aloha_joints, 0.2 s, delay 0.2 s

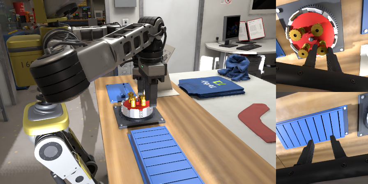R joints 80 102 -64 132 103 -100 43, 260 -384 202, 1 0 -100, 19 98 1, 40. L joints 91 -2 -94 89 -89 86 -125, 360 -95 108, 0 0 -100, 59 81 0, 23. Torso joints 433. Base. Camera -13 -915 468, 37 85 -37, 91 -41 -2
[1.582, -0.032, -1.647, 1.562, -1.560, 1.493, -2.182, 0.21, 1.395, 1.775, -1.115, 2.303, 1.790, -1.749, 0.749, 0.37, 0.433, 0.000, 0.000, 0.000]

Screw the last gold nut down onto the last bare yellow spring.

[1.576, -0.035, -1.649, 1.557, -1.563, 1.493, -2.690, 0.00, 1.396, 1.773, -1.115, 2.301, 1.790, -1.750, 0.748, 0.37, 0.433, 0.000, 0.000, 0.000]
